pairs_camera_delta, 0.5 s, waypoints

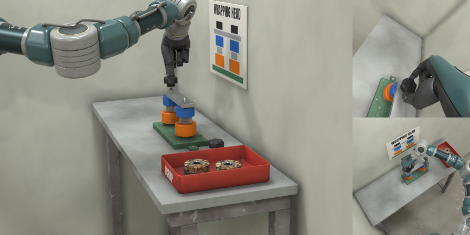R -16 -106 1561, 2 97 26, -9 -26 96, 17, tips 15 25 124, 15 68 125, 6 45 62, -10 42 56, -22 42 51. Base. Camera 455, -3 -96 -26

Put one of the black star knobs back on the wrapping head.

position x=+0 y=+8 z=+2 rotation rx=+0.0 ry=+0.7 rz=+0.2 grip=-16 thumb thumb_x=+2 thumb_y=+20 thumb_z=-6 index index_x=+4 index_y=-20 index_z=-6 middle middle_x=+0 middle_y=-1 middle_z=+1 ring ring_x=+0 ring_y=-1 ring_z=+1 little little_x=+0 little_y=+0 little_z=+0 | base forward=+0 left=+0 turn_left=+0.0
